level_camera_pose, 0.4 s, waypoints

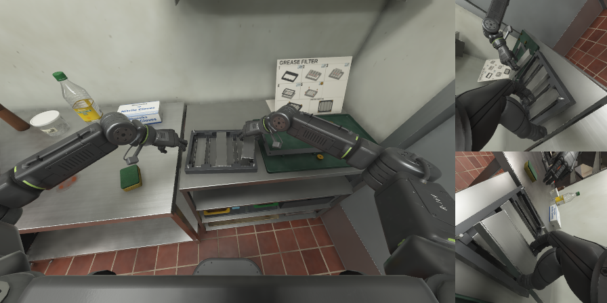R 94 474 463, 6 91 40, -99 1 14, 45, tips 13 11 104, 20 68 105, 5 68 105, -9 35 47, -18 35 43. L -200 435 366, -9 94 33, -97 0 -25, 54, tips 12 -6 105, 20 -72 105, 5 -72 105, -9 -34 56, -18 -33 50. Base. Head 0 50. Camera 573, 0 77 63, 100 0 0
R523619366506591540401501514045t500500500i500500500m500500500r500500500l500500500 L450609342491594533403500475054t500500500i500500500m500500500r500500500l500500500 B500500500 E500500

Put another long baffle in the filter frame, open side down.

R509624367499590544400500497030t502523495i499488498m500488497l501499501 L450609342491594533403500475053m500499500r500500499
